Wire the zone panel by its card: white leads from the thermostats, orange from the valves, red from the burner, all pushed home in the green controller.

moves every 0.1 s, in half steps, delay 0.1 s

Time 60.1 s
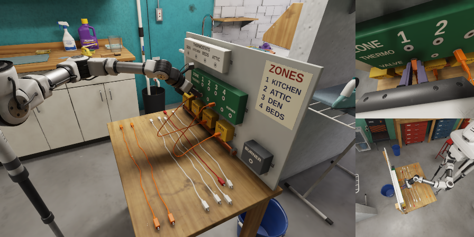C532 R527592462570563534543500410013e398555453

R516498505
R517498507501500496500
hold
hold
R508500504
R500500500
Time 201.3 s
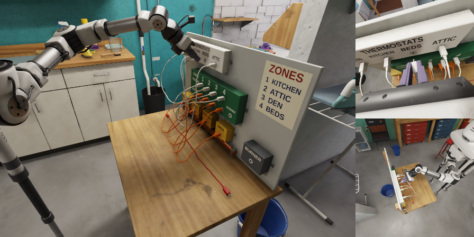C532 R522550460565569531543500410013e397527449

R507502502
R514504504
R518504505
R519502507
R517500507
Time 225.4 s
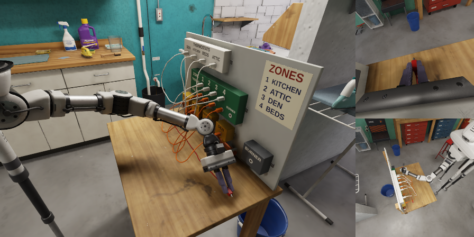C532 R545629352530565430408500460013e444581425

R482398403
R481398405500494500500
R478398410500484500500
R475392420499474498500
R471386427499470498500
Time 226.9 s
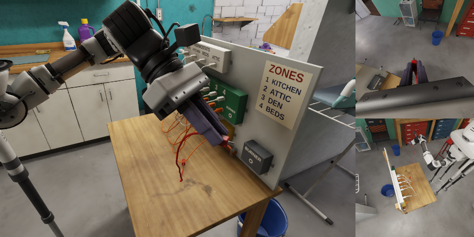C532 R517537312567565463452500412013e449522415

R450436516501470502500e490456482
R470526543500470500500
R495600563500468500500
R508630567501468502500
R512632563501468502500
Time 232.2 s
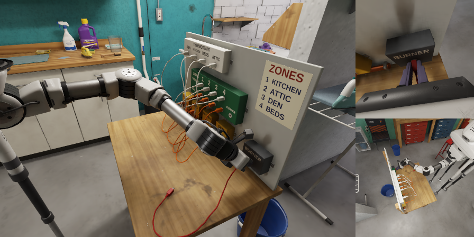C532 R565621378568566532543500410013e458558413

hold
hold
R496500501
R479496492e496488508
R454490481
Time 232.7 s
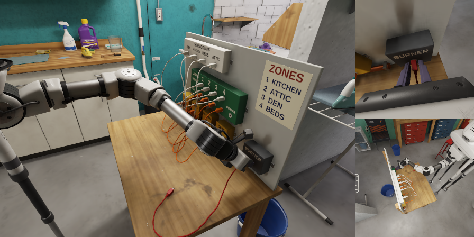C532 R565620377569565532543499410022e458557414

R425488467501494502500
R406486460500486500500
R395492460502480499500
R390494463502476499500e503496497
R388496464501474502500e509498489
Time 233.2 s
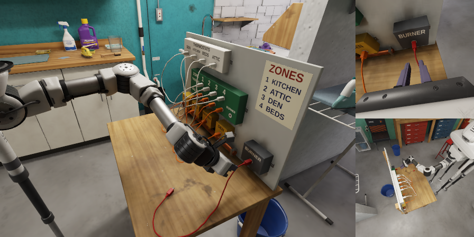C532 R543617369565565539552500414022e456555416

R388496464500474500500
R386498465500474500500
R387496466502474499500
R387500466502474499500
R387510466502474499500
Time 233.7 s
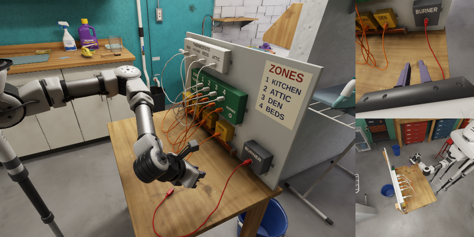C532 R514615360556564553569499428022e459558412

R395530472500474500500
R408550481500474500500
R441558493502482499500
R471558501503490501500
R491538505
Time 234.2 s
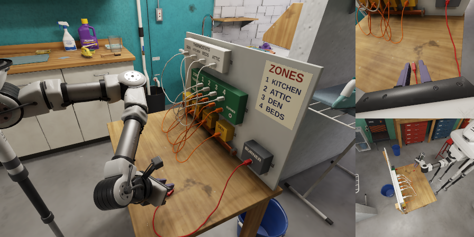C532 R492626355545564562581499442022e464560403

R499514503
hold
Re521358435
hold
hold
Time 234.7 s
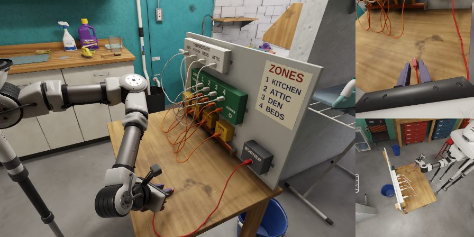C532 R492629355545564563581500442022e467545395

hold
R500502500
R500502500
R502508508
R508520518498500501500
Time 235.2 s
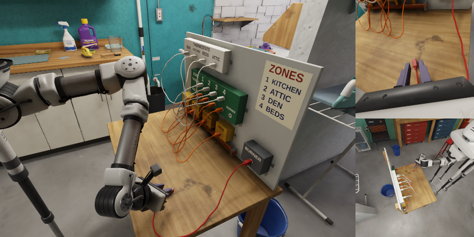C532 R492629355544564563582500443022e467544394

R511534528
R512544530498502501500
R509542522e498514507
R506534513
R503518503
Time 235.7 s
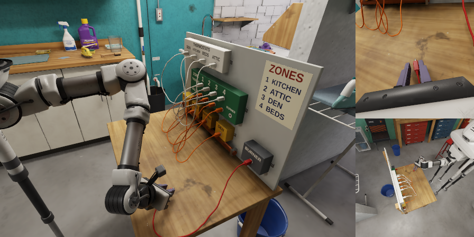C532 R494639361544565562582500442022e466548397

R500506500
hold
hold
hold
R500500500500500500478
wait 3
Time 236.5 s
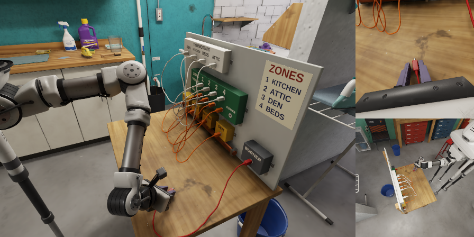C532 R494640361544565562582500442017e466548397

hold
hold
R500490500
R497472499
R496444495500504500500
R495416491500508500500
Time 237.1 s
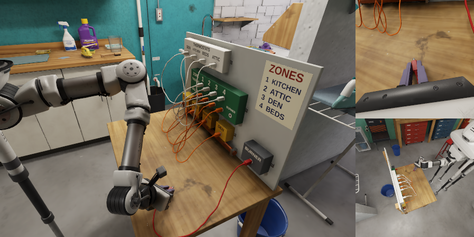C532 R494636361544565562581500442013e465544398

R507404502502514499500
R525410526502516499500
R542422548500518500500
R553434561500520500500e439454578
R557442568500520500500e433484588
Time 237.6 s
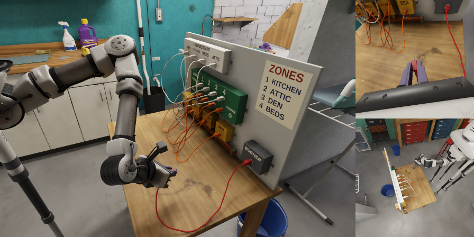C532 R499614367552565555573500431013e454527411

R560448569500518500500e431504593
R560450571500520500500e430512583
R563452573502520499500e431508574
R563454573502520499500e433518567
R562454571499520498500e439514553
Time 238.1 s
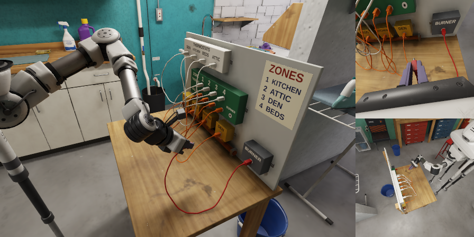C532 R515601385561564546560500420013e436529431

R562456571499520498500e442496541
R565456572500520500500e453484525
R571468566500518500500e471494515
R581486558499514498500e495510506
R577502545499508498500e514518498
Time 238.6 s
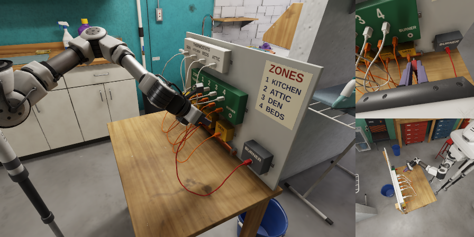C532 R533591403568564535545500411013e427528438

R562506531500504500500
R538504515
R516502505
hold
hold
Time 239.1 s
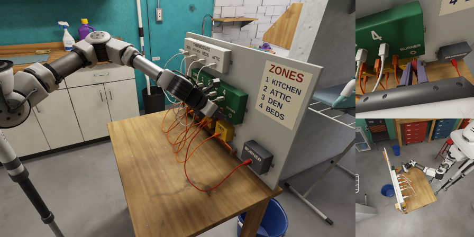C532 R544592409569564533543500410013e430531437

hold
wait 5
R507502502
R514502504
R517502507
R517500507
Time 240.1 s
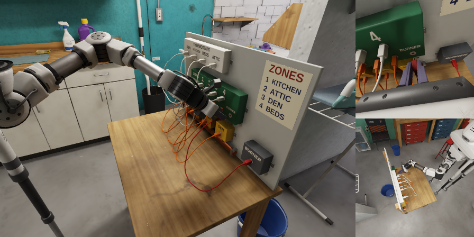C532 R546592410569564533543500410013e432532436

R514500506
R514500506
R514500506
R515500508
R518500509
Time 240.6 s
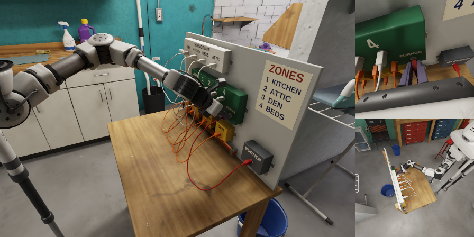C532 R549592411569565533543500410013e433533435

R521500508
R521500508
R517500507
hold
hold
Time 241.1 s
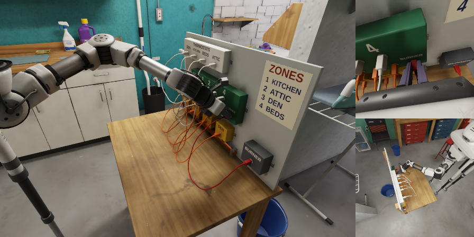C532 R550592412568565533543500410013e434533434

R507500502
R499500498
R497500497
hold
hold
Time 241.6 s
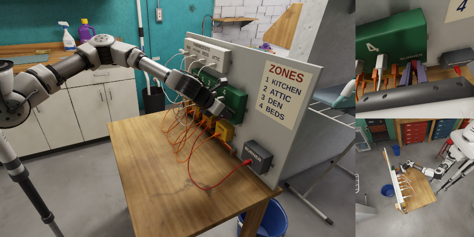C532 R550592412569564533543500410013e434533435

R497500499500500500511
hold
hold
hold
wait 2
R497500499
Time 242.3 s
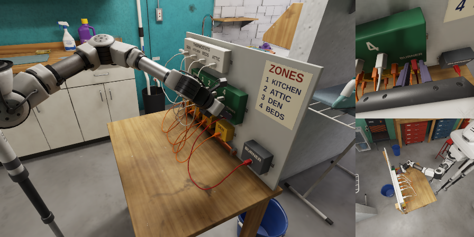C532 R550592412569564533543500410024e433533435

R482496491e490486503
R463492482e480480509
R437490472e467476515
R416490459e459474517
R404490455e456480520
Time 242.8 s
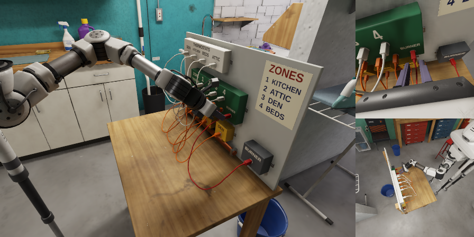C532 R538590406570564533543500410024e427529438

R402492455e458504526
R404488455e460508525
R405480457
R406468456e464496518
R412462459e471506515
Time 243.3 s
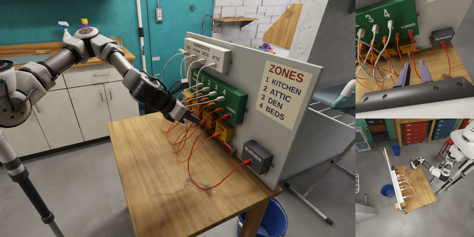C532 R513585394570563533543500410024e417528443

R430468465e480502510
R453478477
R475488487
hold
hold
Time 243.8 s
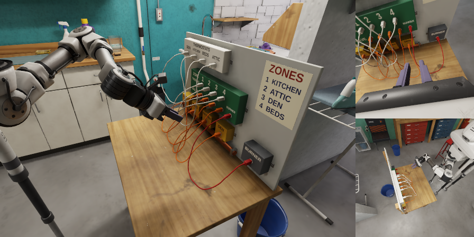C532 R502579389570563533543500410024e414527444

hold
hold
hold
hold
hold
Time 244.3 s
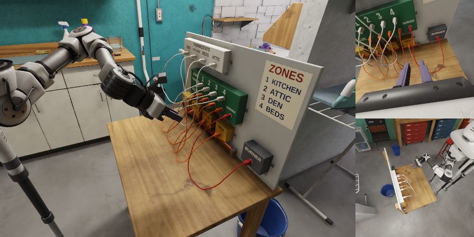C532 R502580389570564533543500410024e414527444

hold
hold
hold
hold
hold
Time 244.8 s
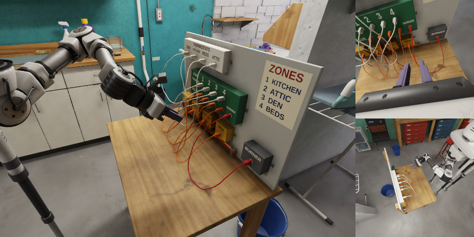C532 R502580389570564533543500410024e414527444

done
